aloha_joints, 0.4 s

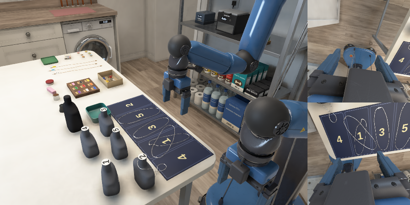R joints 11 4 111 0 -115 -11, 439 -285 182, 0 0 -100, 0 -100 0, 94. L joints -14 22 86 0 -108 14, 550 96 181, 0 0 -100, 0 -100 0, 94. Torso joints 801. Base. Camera 912 255 651, -48 -69 -54, -82 57 1
[-0.247, 0.385, 1.501, 0.000, -1.887, 0.247, 1.00, 0.188, 0.067, 1.944, 0.000, -2.009, -0.187, 1.00, 0.801, 0.000, 0.000, 0.000]

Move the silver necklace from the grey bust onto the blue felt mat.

[-0.247, 0.380, 1.512, 0.000, -1.891, 0.247, 1.00, 0.187, 0.063, 1.953, 0.000, -2.011, -0.187, 1.00, 0.801, 0.015, -0.023, 0.103]
